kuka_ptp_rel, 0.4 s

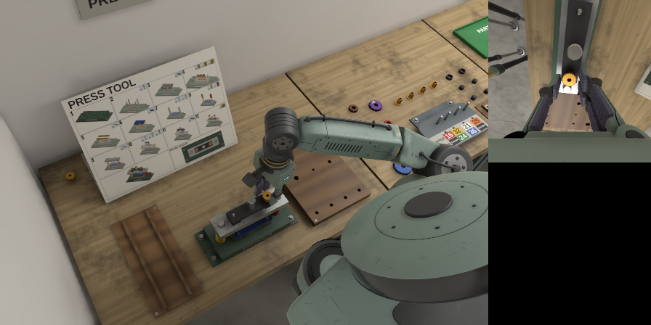R joints 93 112 -54 133 131 -98 142, 483 -70 1005, 0 0 -100, 100 -2 0, 31. Torso joints 603. Base. Camera 135 382 1931, 40 -41 -82, -65 -76 6

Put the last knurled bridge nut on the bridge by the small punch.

PTP_REL {A1 -5.17, A2 -0.37, A3 3.69, A4 -4.94, A5 1.83, A6 -5.68, A7 3.35}
GRIP(46.0)
SET_torso({t1 0.8})
